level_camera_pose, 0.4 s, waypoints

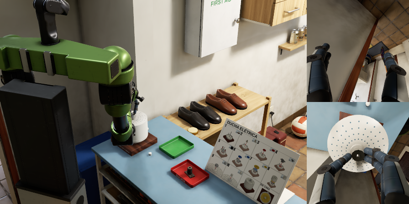R -139 1064 1763, 0 100 -1, -51 -1 -86, 29, tips 0 -23 145, 12 23 146, -12 22 147. L -855 1017 1924, -21 88 43, -37 33 -87, 126, tips 0 75 145, 12 -74 147, -12 -74 147. Base. Camera 2129, -1 49 87, 100 2 0
R465766691500600499449499414029t500500500i500500500m500500500 L286754731479588543463533413126t500500500i500500500m500500500 B500500500

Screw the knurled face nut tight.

R465766691500600501447500415010t500509498i500493499m500492498
